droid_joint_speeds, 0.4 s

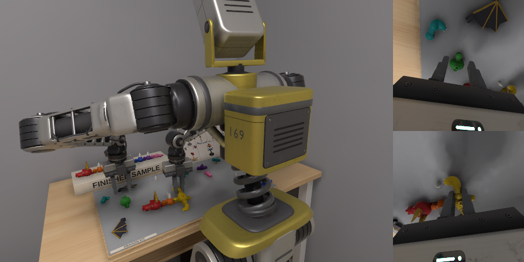R joints 74 5 -107 94 -108 73 -78, 334 46 47, 0 0 -100, -13 -99 0, 16. L joints 74 51 -98 99 -104 72 51, 429 247 69, -1 0 -100, 1 -100 0, 43. Torso joints 431. Base. Camera -405 377 516, 83 -48 -27, -51 -86 -4

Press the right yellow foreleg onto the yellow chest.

[-0.01, 0.00, -0.01, -0.02, -0.01, -0.01, -0.01, 1.00, 0.00, 0.00, 0.00, 0.00, 0.00, 0.00, 0.00, 0.61, 0.000, 0.000, 0.000, 0.000]
